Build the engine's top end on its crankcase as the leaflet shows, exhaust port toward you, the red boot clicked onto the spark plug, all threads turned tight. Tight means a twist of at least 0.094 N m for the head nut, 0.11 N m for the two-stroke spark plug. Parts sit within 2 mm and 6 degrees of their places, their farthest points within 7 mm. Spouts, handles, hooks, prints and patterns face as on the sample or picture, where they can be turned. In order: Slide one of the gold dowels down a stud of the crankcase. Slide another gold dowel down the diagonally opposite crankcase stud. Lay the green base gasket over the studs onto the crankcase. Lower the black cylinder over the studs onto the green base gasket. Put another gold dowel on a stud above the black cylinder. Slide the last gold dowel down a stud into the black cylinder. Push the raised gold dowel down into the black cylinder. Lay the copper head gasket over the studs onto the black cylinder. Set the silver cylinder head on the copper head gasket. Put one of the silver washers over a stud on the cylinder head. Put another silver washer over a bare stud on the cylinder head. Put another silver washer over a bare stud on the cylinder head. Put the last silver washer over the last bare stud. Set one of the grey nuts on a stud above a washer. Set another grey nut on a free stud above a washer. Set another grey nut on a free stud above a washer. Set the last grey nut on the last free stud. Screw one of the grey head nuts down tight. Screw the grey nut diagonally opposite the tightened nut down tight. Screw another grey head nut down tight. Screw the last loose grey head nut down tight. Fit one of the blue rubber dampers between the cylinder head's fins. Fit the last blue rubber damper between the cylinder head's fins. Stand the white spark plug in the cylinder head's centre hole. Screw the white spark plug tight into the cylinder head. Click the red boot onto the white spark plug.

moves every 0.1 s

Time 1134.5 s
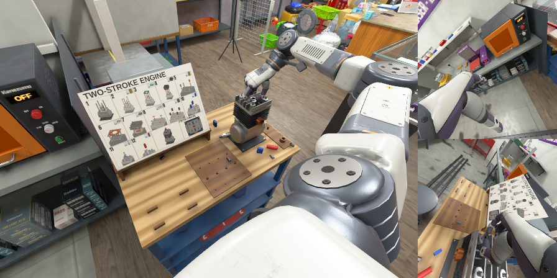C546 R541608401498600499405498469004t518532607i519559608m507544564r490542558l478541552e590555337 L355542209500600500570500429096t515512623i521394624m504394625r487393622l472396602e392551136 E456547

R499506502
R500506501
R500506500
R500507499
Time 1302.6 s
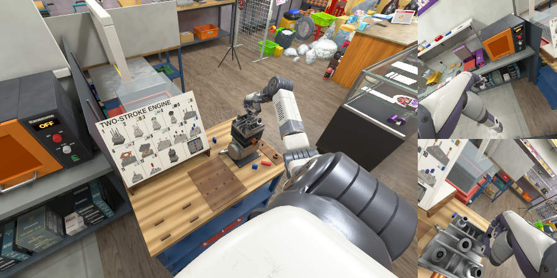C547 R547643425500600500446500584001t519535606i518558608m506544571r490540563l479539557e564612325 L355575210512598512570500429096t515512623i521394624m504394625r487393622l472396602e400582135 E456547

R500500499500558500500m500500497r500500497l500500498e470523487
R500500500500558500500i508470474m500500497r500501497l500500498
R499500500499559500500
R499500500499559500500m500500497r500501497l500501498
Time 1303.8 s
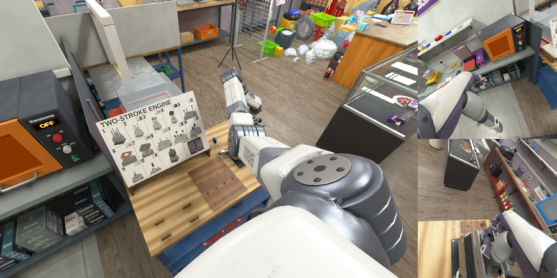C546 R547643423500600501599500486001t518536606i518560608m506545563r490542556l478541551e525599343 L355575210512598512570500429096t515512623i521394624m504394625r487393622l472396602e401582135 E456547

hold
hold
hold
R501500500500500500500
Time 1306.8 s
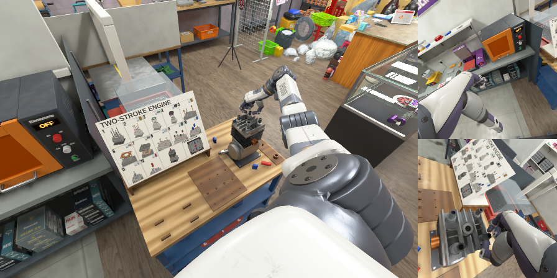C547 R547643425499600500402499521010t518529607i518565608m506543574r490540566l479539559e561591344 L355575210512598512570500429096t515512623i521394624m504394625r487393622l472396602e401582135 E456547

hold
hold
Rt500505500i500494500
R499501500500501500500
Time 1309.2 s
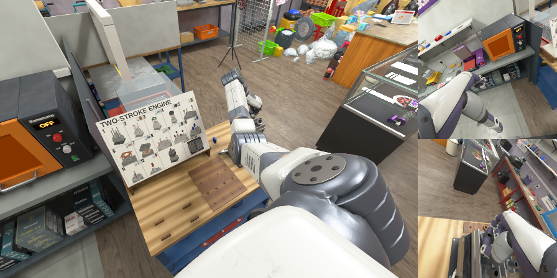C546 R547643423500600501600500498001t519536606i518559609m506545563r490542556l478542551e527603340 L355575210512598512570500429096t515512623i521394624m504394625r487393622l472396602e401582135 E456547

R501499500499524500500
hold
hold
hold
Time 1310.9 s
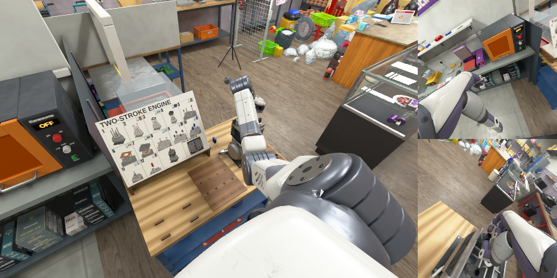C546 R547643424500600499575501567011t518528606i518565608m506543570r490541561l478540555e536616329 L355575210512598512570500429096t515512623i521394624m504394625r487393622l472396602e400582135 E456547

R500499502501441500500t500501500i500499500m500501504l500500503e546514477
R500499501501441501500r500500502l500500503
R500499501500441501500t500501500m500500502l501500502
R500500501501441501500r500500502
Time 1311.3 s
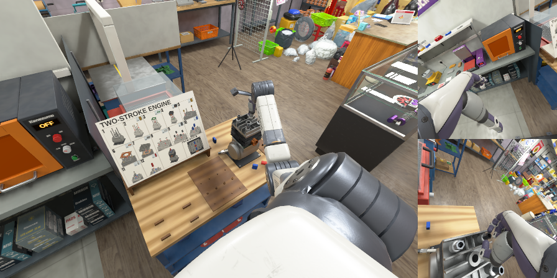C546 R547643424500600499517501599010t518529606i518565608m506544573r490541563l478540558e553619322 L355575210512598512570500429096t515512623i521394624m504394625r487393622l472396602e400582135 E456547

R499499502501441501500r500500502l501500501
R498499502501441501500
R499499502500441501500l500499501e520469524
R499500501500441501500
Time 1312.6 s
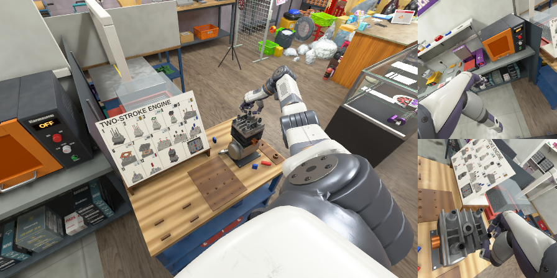C546 R546643425500600500402500521010t517529606i518565608m506543574r490541566l478539560e561591344 L355575210512598512570500429096t515512623i521394624m504394625r487393622l472396602e400582135 E456547

R499500500500501500500
R500500500500502500500i501495500
R500500500500505500500t500501500i501495500
R500500500500518500500t500497500i501495500
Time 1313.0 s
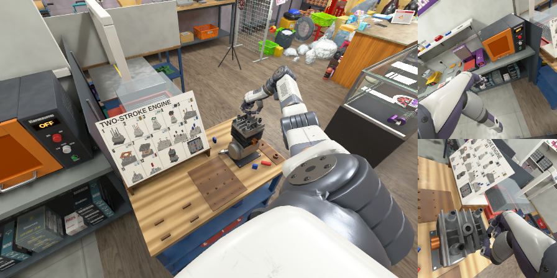C546 R547643425500600500403500524003t517533607i518559608m506543574r490541566l478539560e562592343 L355575210512598512570500429096t515512623i521394624m504394625r487393622l472396602e400582135 E456547

R500500500500534500500t501503498i501494497r500500499
R502500499500545500500t502517490i503485489m500500497r500500497l501501498e512544461
R503500499500551500500t504529480i505477479
R502500499500553500500t505530477i507474476m500500497r500500497l501500497
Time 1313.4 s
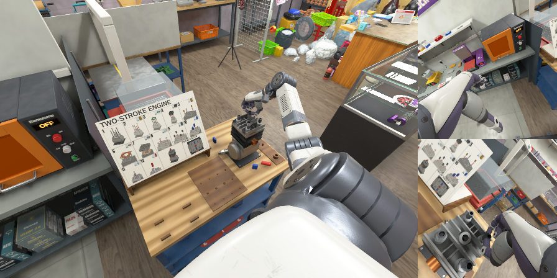C547 R547643425500600500422500562002t517534606i519558608m506543573r490541564l479539558e566606330 L355575210512598512570500429096t515512623i521394624m504394625r487393622l472396602e400582135 E456547

R501500498500554500500t505531476i507471474m500500497r500500497l500500498
R501500498500554500500m500500497r500500497l500500498e481526481
R500500499500554500500m500500497r500500497l500500498
R500500499499554499500m500500497r500500497l501501498
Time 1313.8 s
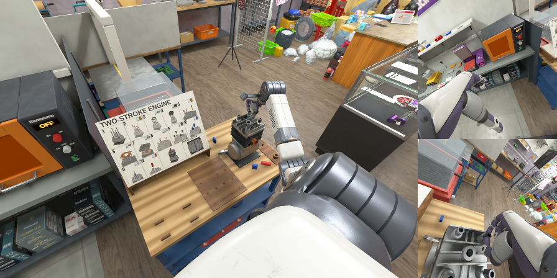C546 R547643424499600500481500598000t518536606i518559608m506543569r490541561l479540555e561617322 L355575210512598512570500429096t515512623i521394624m504394625r487393622l472396602e400582135 E456547

R500500500499554499500
R501500500499546499500i508469473m500500497r500501497l500501498
R501500501500533500500
R501501501500487500500
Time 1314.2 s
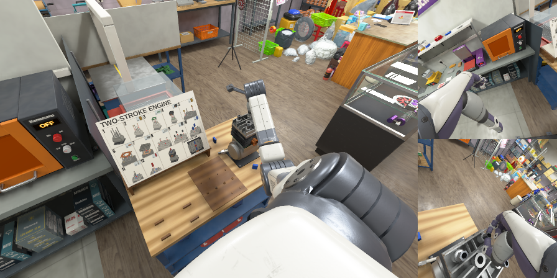C546 R548643424500600501547500588000t515536606i518559608m507543565r490541557l479541553e549620323 L355575210512598512570500429096t515512623i521394624m504394625r487393622l472396602e401582135 E456547

Rm500501498r499501499l500501498
hold
hold
R498500502499499500500
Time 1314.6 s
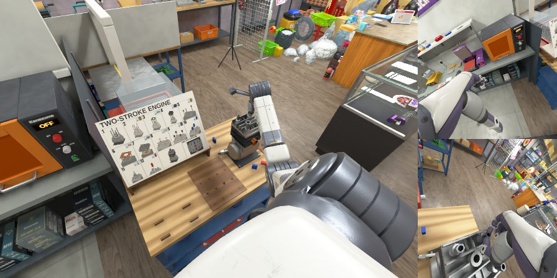C546 R547643424499600501528499596001t518536606i518560608m507544563r490542556l478542551e552620322 L355575210512598512570500429096t515512623i521394624m504394625r487393622l472396602e400582136 E456547

R498500501499505500500
R498501501499519500500
R498500501499524500500
R499500501499517500500
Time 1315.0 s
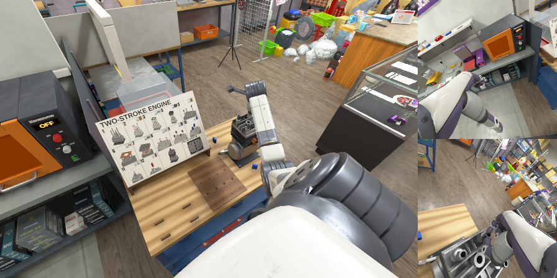C546 R547643424499600501545500589001t516536606i518560608m507544563r490542556l478542551e548620323 L355575210512598512570500429096t515512623i521394624m504394625r487393622l472396602e400582135 E456547

hold
hold
hold
Rt504518488i504480487
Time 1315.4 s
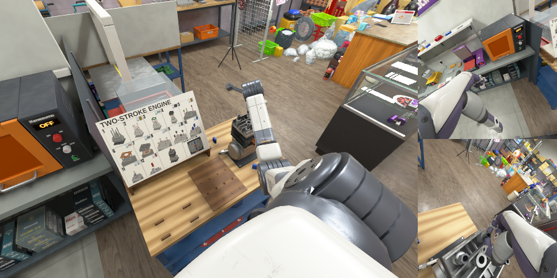C546 R547643424499600501551500586001t515536606i518559608m507544563r490542556l478542551e547620324 L355575210512598512570500429096t515512623i521394624m504394625r487393622l472396602e400582135 E456547

Rt500502499i500498499
Rt500498500i500502500
R499500501500500500500t500496500i499505500
Rt501493500i499507500m500500502r500500502l500499501
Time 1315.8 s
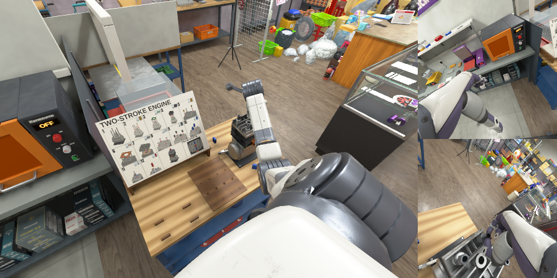C546 R547643424499600500550500586004t515533607i518561608m507544563r490542556l478542551e547619324 L355575210512598512570500429096t515512623i521394624m504394625r487393622l472396602e400582135 E456547

Rt502494500i499504500m500500506l500498504
Rt502497500r500499506l500499503
Rt502500500m500500506r500499504l501499505
R500500500500499500500m500500505r500500502
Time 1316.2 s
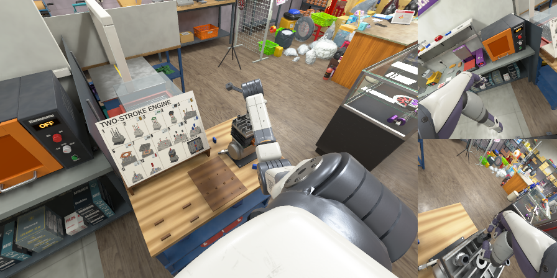C547 R547643424499600500550500586011t517528607i517565608m507544569r490541561l478540555e547619324 L355575210512598512570500429096t515512623i521394624m504394625r487393622l472396602e400582135 E456547

R500500500500496500500m500499505r500500502l500500503
R500501500500491500500r500500502l500500502
R500500501500484500500r500500502
R500500501500477500500r500500502
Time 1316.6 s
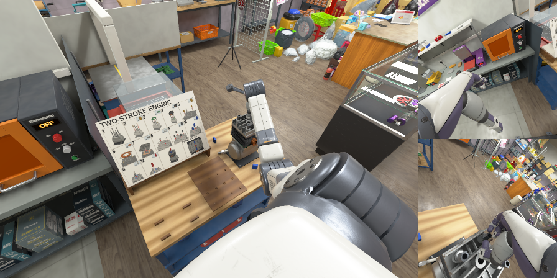C547 R547643424499600500541500591010t517529607i517565608m507543574r490541564l478540558e549620323 L355575210512598512570500429096t515512623i521394624m504394625r487393622l472396602e401582135 E456547

R500500501500470500500l501500501
R500500501500467500500
R500500502500468500500r500499501
R500500502500472500500
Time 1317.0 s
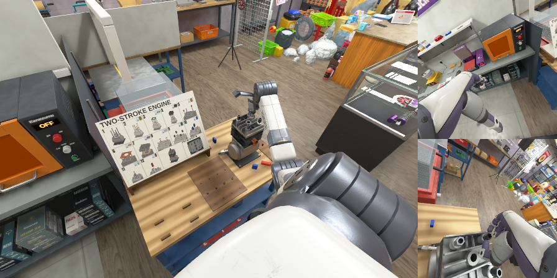C546 R547643424500600500501500600010t517529606i517565608m507543574r490541565l479540559e558618322 L355575210512598512570500429096t515512623i521394624m504394625r487393622l472396602e400582135 E456547

R500500501500478500500
R500500500500484500500
R500500500500489500500
R500500500500493500500
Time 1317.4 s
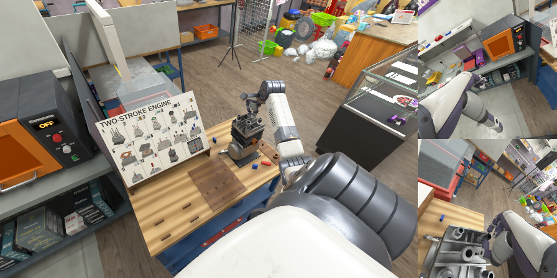C547 R547643425500600500477500597010t517529606i517565608m507543574r490540566l479540559e562615323 L355575210512598512570500429096t515512623i521394624m504394625r487393622l472396602e400582135 E456547

hold
hold
hold
R500500500500501500500t500505500i501494500
hold
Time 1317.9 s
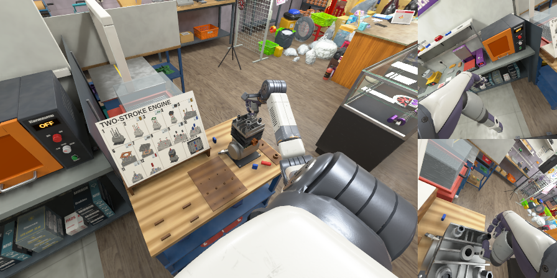C547 R547643425500600500475500597009t517530607i518564608m507543574r490540566l479540559e563615323 L355575210512598512570500429096t515512623i521394624m504394625r487393622l472396602e400582135 E456547

R500500500500501500500i501494500
R500500500500501500500t500497500i500494500
Ri500494500
R499500501500501500500t501504498i501494497
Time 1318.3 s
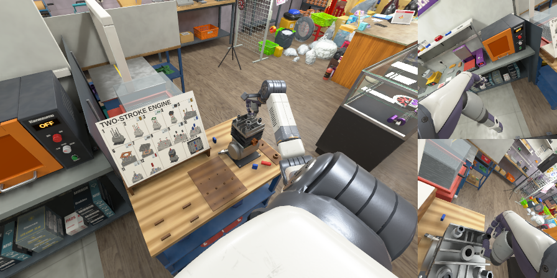C546 R547643425500600500476500597005t517530607i518557609m507543574r490540566l479540559e563615323 L355575210512598512570500429096t515512623i521394624m504394625r487393622l472396602e400582135 E456547

R500501500500502500500t502518491i504484488m500500498r500500498l500500498
R500500499t504528481i506476478m500500497r500500497
Rt504530478i507474475m500500497r500500497l500500497
R500500500500503500500t505532476i508471473m500500497r500500497
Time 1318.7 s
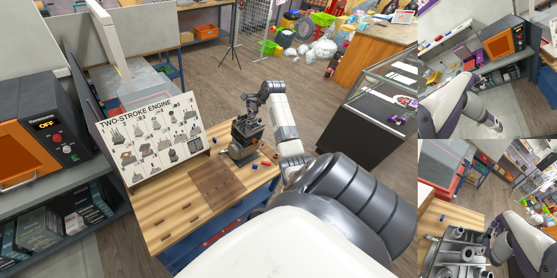C547 R547643425500600500478500597002t518533606i519557608m507543571r490540563l479540557e562615323 L355575210512598512570500429096t515512623i521394624m504394625r487393622l472396602e400582135 E456547

R500500500500515500500m500500497r500500497l501501498
R500500500500526500500i508470472m500500497r500500497l501501498
R500500501500522500500m500500497r500501497l501501498
R500500501
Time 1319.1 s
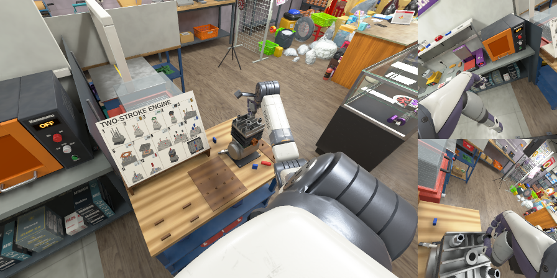C546 R547643425500600500501500600001t515535607i518558609m507543568r490540560l479541554e559618322 L355575210512598512570500429096t515512623i521394624m504394625r487393622l472396602e401582135 E456547

R501500501499503500500m500500497r500501497l500500498
hold
hold
Rt504517489i504481488
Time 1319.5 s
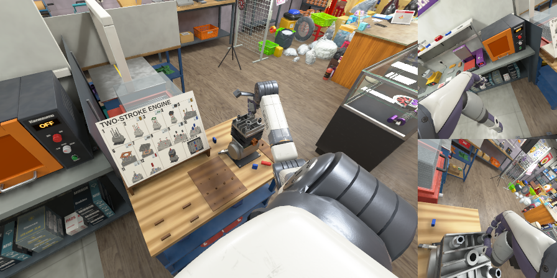C546 R547643424500600500503500600001t515535607i518558609m507543565r490541557l479541552e558618322 L355575210512598512570500429096t515512623i521394624m504394625r487393622l472396602e400582135 E456547

Rt499500500i500499500m500500501r500500501l500500501
Rt500498500i500502500
Rt500496500i500505500
R500501501t501493499i499509499m500500503r500500502l500500502
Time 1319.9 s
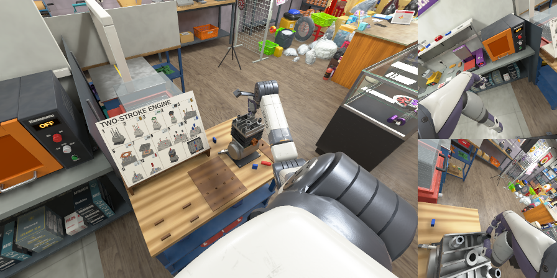C546 R547643425500600500503500600006t515531607i518561609m507543566r490541558l478541553e558618322 L355575210512598512570500429096t515512623i521394624m504394625r487393622l472396602e400582135 E456547

Rt502493499i499507499m500500505r500500504
Rt502497500i499503499m500500506r500499503
Rt502501500m500500505r500500502l500500502
R500497500t501502500i500499500r500500502
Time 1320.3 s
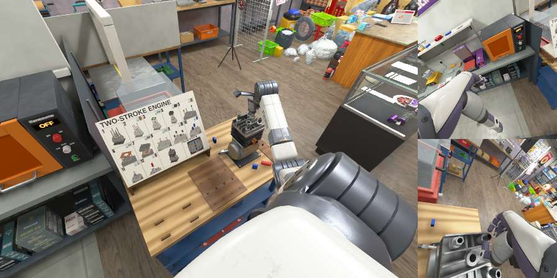C546 R547643425500600499504501600012t517527606i517566608m507543573r490541562l478541556e558618322 L355575210512598512570500429096t515512623i521394624m504394625r487393622l472396602e400582135 E456547

R500492500m500500502r500500502
R500489500r500500502l500500502
R500488500r500500502
R500491500r500500502
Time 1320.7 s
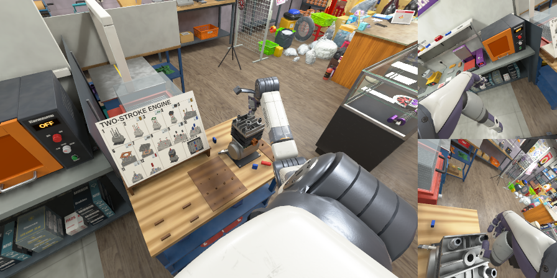C547 R547639425500600500504500600011t518528606i517566608m507543574r490540564l478541558e558617323 L355575210512598512570500429096t515512623i521394624m504394625r487393622l472396602e400582135 E456547

R500495500r500500502l501498502
hold
Rl501499501
hold
R500500500
R500496500500499500500
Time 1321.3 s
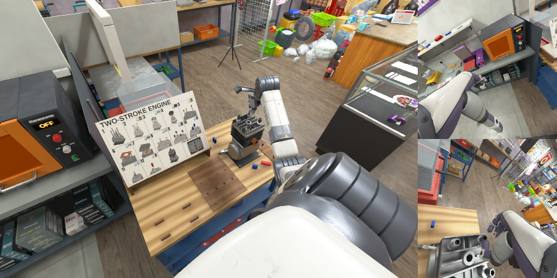C547 R547638425500600500504500600011t518528606i517566608m507543574r490540566l479539559e558616324 L355575210512598512570500429096t515512623i521394624m504394625r487393622l472396602e400582135 E456547

R499492500500498500500
R497491499500493500500
R495493499500487500500
R493496498500480500500
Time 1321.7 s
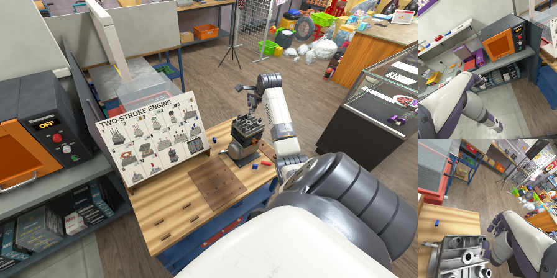C546 R546636424500600499495501600011t518528606i517566608m507543574r490540566l479539559e560615324 L355575210512598512570500429096t515512623i521394624m504394625r487393622l472396602e401582135 E456547

R492497497500474500500
R490498496500470501500
R490498496500468501500
R490500495500468501500
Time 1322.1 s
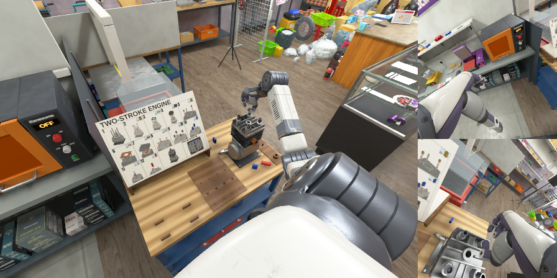C546 R542635423500600499454501589011t518528606i517566608m507543574r490540566l479539559e564612326 L355575210512598512570500429096t515512623i521394624m504394625r487393622l472396602e400582135 E456547

R490500495500468500500
R490500495500468500500
R490499495500468500500
R490499495500468501500
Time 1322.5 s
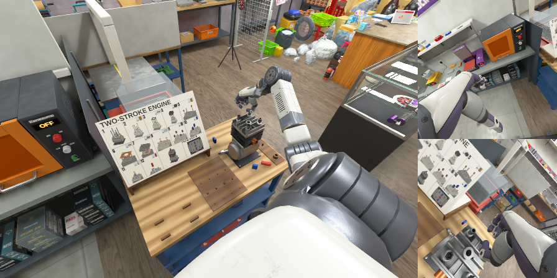C546 R539635421501600500425501566011t518528606i517566608m507543574r490540566l479539559e566607330 L355575210512598512570500429096t515512623i521394624m504394625r487393622l472396602e400582135 E456547

R490500495500468501500
R490500495500468500500
R490501495500468500500
R491501494500468500500
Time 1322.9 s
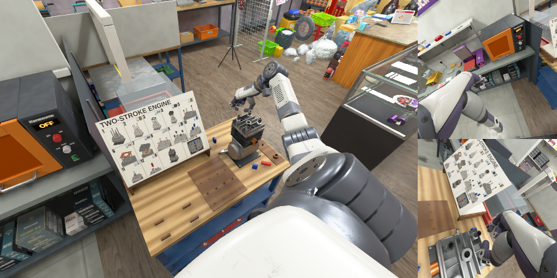C546 R534635419500600500403500524011t518528606i517566608m507543574r490540566l479539559e564600336 L355575210512598512570500429096t515512623i521394624m504394625r487393622l472396602e400582135 E456547

R492503494500468500500
R494504494500471500500
R495505494500474500500
R497505495500479500500
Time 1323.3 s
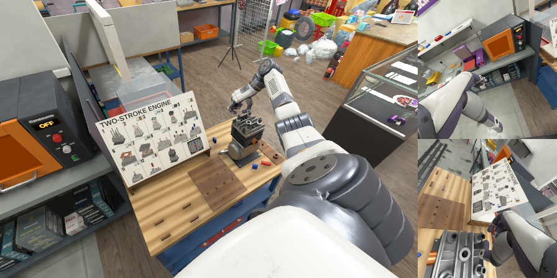C547 R532636416500600500401500487011t518528606i517566608m507543574r490540566l479539559e559593343 L355575210512598512570500429096t515512623i521394624m504394625r487393622l472396602e400582135 E456547

R498506496500484500500
R500510498500490500500
R500515499
R500515500
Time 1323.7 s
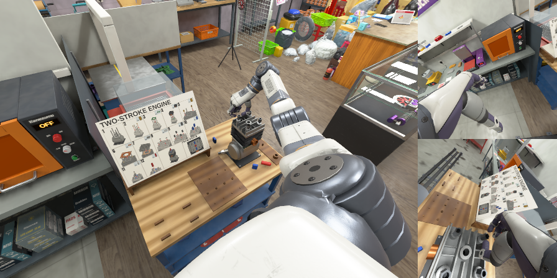C546 R532641416500600500403500475011t518528606i517566608m507543574r490540566l479539559e556590346 L355575210512598512570500429096t515512623i521394624m504394625r487393622l472396602e401582135 E456547

R500513500
R500507500500500500500
hold
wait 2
Rt500505500i501495500
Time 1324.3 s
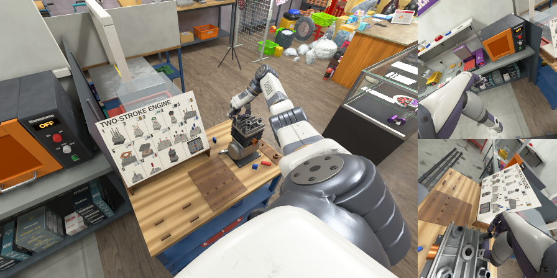C546 R532643416500600500403500475011t518528606i517566608m507543574r490540566l479539559e555591346 L355575210512598512570500429096t515512623i521394624m504394625r487393622l472396602e400582135 E456547

R500500500500501500500
R500500500500502500500i501495500
R500500500500504500500t500499500i500495500
R500500500500514500500t500497500i500495500
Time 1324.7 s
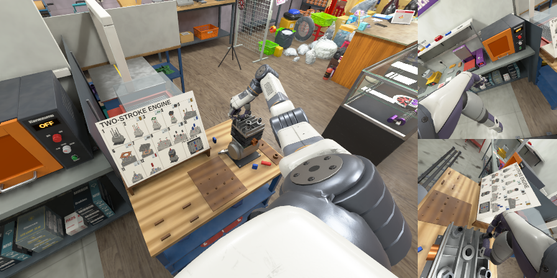C547 R532643416500600500403500477004t517532607i518560608m507543574r490540566l479539559e556591345 L355575210512598512570500429096t515512623i521394624m504394625r487393622l472396602e400582135 E456547

R500500500500527500500t501503498i501495497
R501501500500543500500t502517491i503486490m500500498r500500497l500500498
R502500500500553500500t503527484i505478482m500500497e522544457
R502500499500559500500t504530479i506475478m500500497r500500497l501500497
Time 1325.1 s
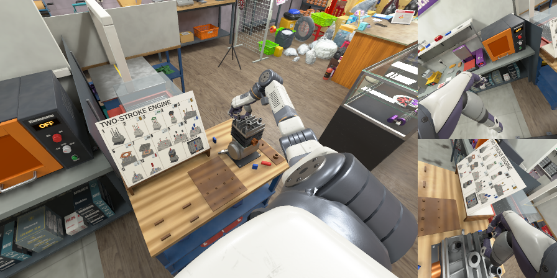C547 R532643416501600499403501525002t517533606i520557607m507543572r490540564l479539558e564604334 L355575210512598512570500429096t515512623i521394624m504394625r487393622l472396602e400582135 E456547

R502500499500560500500m500500497r500500497
R501500499501560500500t506531477i507472476m500500497l501501498e495533464
R500500499501560500500t506530477m500500497r500500497l500500498
R500500499500560500500m500500497l500500498
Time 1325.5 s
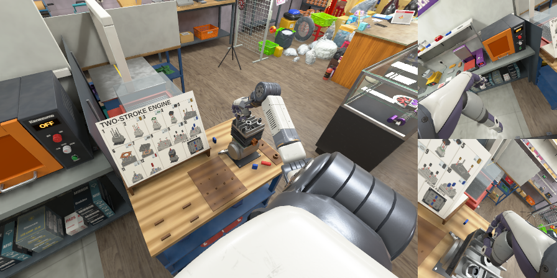C546 R533643416500600500450500587001t517535606i518558608m507543568r491540561l479540555e564617320 L355575210512598512571500429096t515512623i521394624m504394625r487393622l472396602e400582135 E456547

R499501500500560500500t506529476m500500497r500500497l500500498
R499501500500560499500
R499501500500560499500m500500497r499501498l500501498
R499501500499559499500
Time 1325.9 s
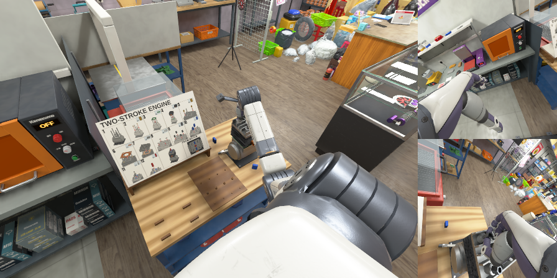C546 R533643415499600500516500599001t517535606i518558608m507543565r491540558l479540553e549624317 L355575210512598512570500429096t515512623i521394624m504394625r487393622l472396602e401582136 E456547

R499501500499559499500
R498501500499560499500m500502499r500501499l500501499
R498500501499561499500
R498500501499560500500
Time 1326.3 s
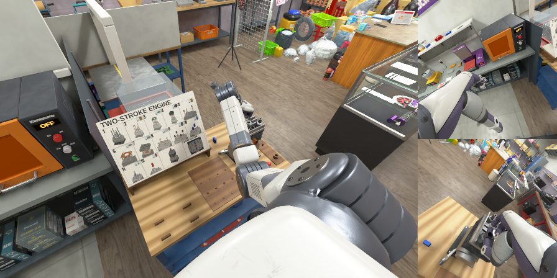C546 R533643415500600501587500550001t517535606i518558608m507545563r490542557l478541551e529620324 L355575210512598512570500429096t515512623i521394624m504394625r487393622l472396602e401582136 E456547

R498500501499558500500r500501499
R499500501499551500500
R499500501498541500500
R499500502499525500500
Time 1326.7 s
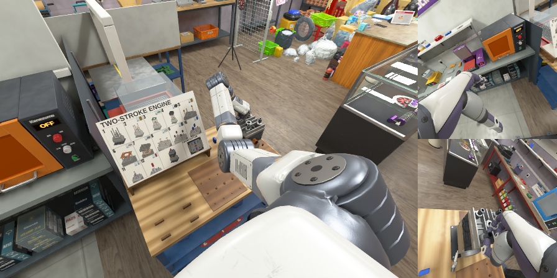C546 R533643414500600501599500485001t517535606i518558608m507545563r490542556l478541551e518607336 L355575210512598512570500429096t515512623i521394624m504394625r487393622l472396602e401582135 E456547

hold
hold
R500500501499500500500
hold
